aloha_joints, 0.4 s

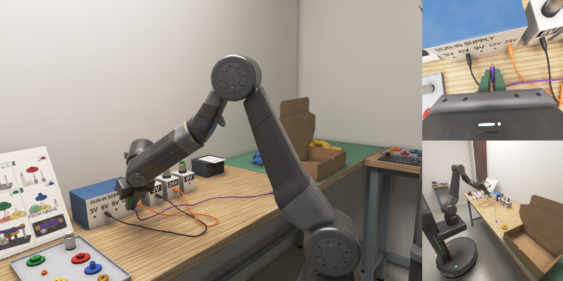R joints -18 36 87 -33 35 59, 672 70 69, 51 -16 -85, -29 -96 1, 10. Torso joints 358. Base. Camera -119 701 476, 58 -79 -20, -81 -58 -4
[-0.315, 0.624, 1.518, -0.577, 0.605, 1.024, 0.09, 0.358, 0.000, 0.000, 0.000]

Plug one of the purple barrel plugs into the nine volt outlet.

[-0.315, 0.665, 1.503, -0.541, 0.513, 0.902, 0.00, 0.358, 0.000, 0.000, 0.000]
